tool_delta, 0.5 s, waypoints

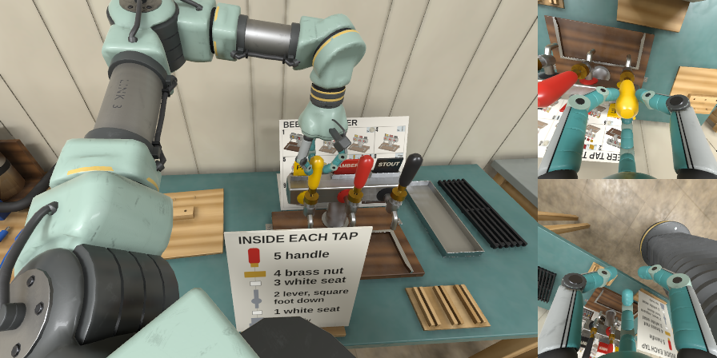R 445 302 -5, 0 100 0, -99 0 -12, 35, tips 0 -25 147, 22 13 147, -22 13 146. L 103 357 441, 0 100 0, -75 0 -66, 27, tips 0 22 146, 19 -10 146, -17 -11 147. Base. Head 45 42. Camera 671, 0 67 74, 100 0 0

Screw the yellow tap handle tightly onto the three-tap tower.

R500500500t500500500i500500500m500500500 L500501500500500451508t500504500i503498500m496498500 B500500500
